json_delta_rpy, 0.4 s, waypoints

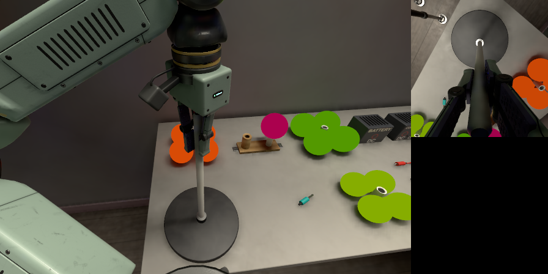R 491 -25 322, 0 0 -100, 82 58 0, 14. Base. Head -6 42. Camera 239 -9 566, 74 -8 -67, -11 -99 0

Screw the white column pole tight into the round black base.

{"arm": {"position": {"x": 1.1, "y": 0.9, "z": 0.0}, "grip": 0.23}}
